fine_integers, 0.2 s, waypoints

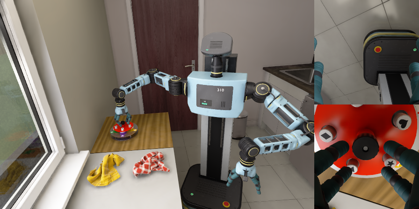R 185 -597 813, 0 0 -100, -80 60 0, 39, tips 19 -28 131, 19 28 131, -19 27 131, -19 -28 131. L 390 197 719, 0 0 -100, 0 -100 0, 112, tips 19 66 131, 19 -66 131, -19 -66 131, -19 66 131. Base. Camera 1167 157 1493, -82 -40 -42, -41 91 -8
18505,-59654,81257,-14014,28094,17,3920,1880,-2783,13088,1857,2757,13068,-1857,2720,13089,-1857,-2765,13096,38991,19725,71850,-31413,-2,35,11170,1856,6611,13104,1857,-6615,13101,-1857,-6615,13101,-1857,6615,13101,0,0,0

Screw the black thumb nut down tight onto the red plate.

18421,-59601,81246,-14394,27901,34,2514,1880,-1583,13088,1857,1657,13068,-1857,1520,13089,-1857,-1565,13096,39005,19703,71844,-31421,1,17,11170,1856,6612,13103,1857,-6615,13100,-1857,-6615,13100,-1857,6616,13100,-49,-18,-3
